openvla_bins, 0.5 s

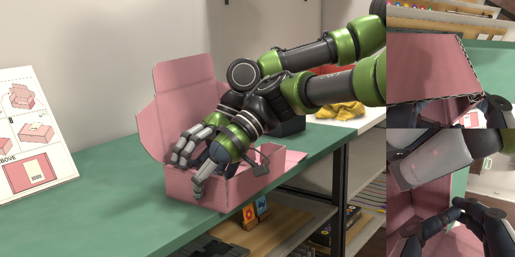R -22 72 871, -64 58 -49, -18 -74 -64, 0, tips 0 5 138, 12 11 147, -12 11 147. L 18 124 848, -46 81 37, -59 4 -81, 5, tips 0 11 143, 12 -12 146, -12 -10 145. Base. Camera 1189, -6 -96 -26

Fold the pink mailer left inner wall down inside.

128 128 128 128 128 128 73 128 123 128 128 128 128 128 128 128 128 128 128 128 128 128 0 128 128 128 128 128 128 128 128 128 128 128 128
